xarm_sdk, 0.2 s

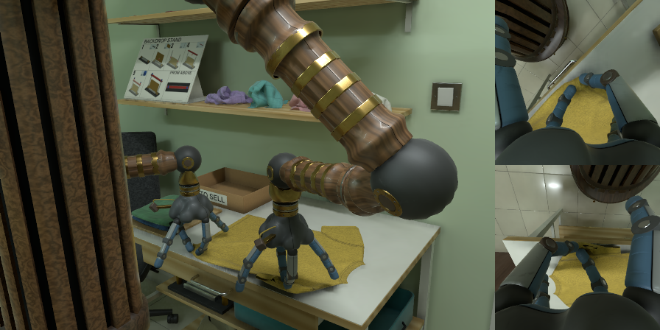R 335 -225 53, 0 0 -100, 68 73 0, 0, tips 0 -10 176, 115 0 177, 0 9 175, -122 0 175. L 378 135 19, 0 0 -100, 3 100 0, 16, tips 0 18 178, 138 0 164, 0 -17 178, -141 0 162. Base. Camera -436 -726 617, 75 59 -28, 61 -79 -4
right.set_servo_cartesian([335.2, -224.6, 53.5, -179.9, -0.2, 136.9])
right.set_gripper_position(0)
right.move_thumb(0.0, -10.4, 175.6)
right.move_index(115.4, 0.0, 177.1)
right.move_middle(-0.1, 9.2, 174.7)
right.move_ring(-121.7, 0.1, 175.0)
left.set_servo_cartesian([377.7, 135.4, 19.4, -180.0, 0.0, 178.1])
left.set_gripper_position(69)
left.move_thumb(0.0, 18.2, 178.3)
left.move_index(138.2, 0.0, 164.0)
left.move_middle(-0.1, -17.2, 178.1)
left.move_ring(-141.0, 0.1, 162.0)
base.move(0.0, 0.0, 0.0)

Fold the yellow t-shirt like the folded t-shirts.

right.move_thumb(0.0, -5.6, 172.8)
right.move_index(115.6, 0.0, 177.2)
right.move_middle(0.0, -0.4, 168.9)
right.move_ring(-121.4, 0.1, 175.2)
left.set_servo_cartesian([377.7, 135.4, 19.4, -180.0, -0.1, 178.1])
left.set_gripper_position(102)
left.move_thumb(0.0, 22.2, 179.3)
left.move_index(145.7, 0.0, 157.9)
left.move_middle(-0.1, -20.4, 179.0)
left.move_ring(-146.1, 0.1, 157.0)
base.move(-0.1, 0.0, 0.0)
